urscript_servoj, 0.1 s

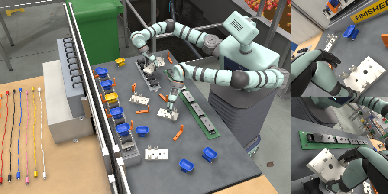R joints 89 93 -65 83 -81 116 51, 497 -383 933, 0 0 -100, -27 96 0, 50, tips 13 8 105, 18 70 105, 4 71 105. L joints 128 22 -94 68 115 -107 138, 629 -39 925, 0 0 -100, -84 -54 0, 69, tips 13 1 104, 18 -80 105, 4 -81 105. Torso joints 121. Base. Camera 1312 670 1904, -43 -59 -68, -80 60 -2
servoj([1.5552, 1.6252, -1.1408, 1.4522, -1.4118, 2.0219, 0.8901]) # right
rq_move(98) # right
set_thumb([0.013, 0.008, 0.105]) # right
set_index([0.018, 0.070, 0.105]) # right
set_middle([0.004, 0.071, 0.105]) # right
servoj([2.2339, 0.3900, -1.6487, 1.1803, 2.0015, -1.8721, 2.4040]) # left
rq_move(35) # left
set_thumb([0.013, 0.001, 0.104]) # left
set_index([0.018, -0.080, 0.105]) # left
set_middle([0.004, -0.081, 0.105]) # left
set_torso([0.121])
set_base([0.000, 0.000, 0.0000])

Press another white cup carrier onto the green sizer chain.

servoj([1.6178, 1.6323, -1.2005, 1.5759, -1.4518, 2.1323, 0.7065]) # right
rq_move(146) # right
set_thumb([0.016, 0.046, 0.095]) # right
set_index([0.017, 0.045, 0.100]) # right
set_middle([0.004, 0.056, 0.102]) # right
servoj([2.2317, 0.3895, -1.6492, 1.1806, 1.9995, -1.8702, 2.4040]) # left
set_thumb([0.013, 0.002, 0.104]) # left
set_middle([0.003, -0.080, 0.105]) # left
set_base([0.000, 0.000, 0.0003])
